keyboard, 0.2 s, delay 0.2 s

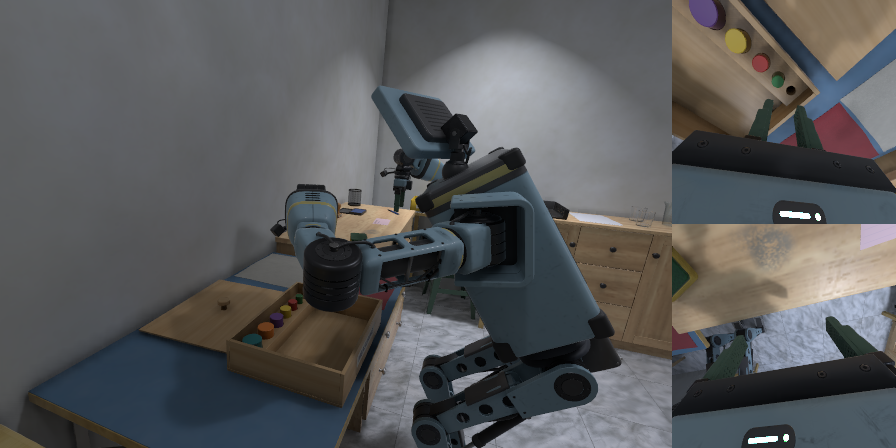R 286 272 1412, 0 100 0, 34 0 94, 110. L -54 356 814, 0 100 1, -20 -1 98, 31. Base. Camera 462, 1 25 97, 100 -5 0

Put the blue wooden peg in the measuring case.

L> d5 f1 w7 e8
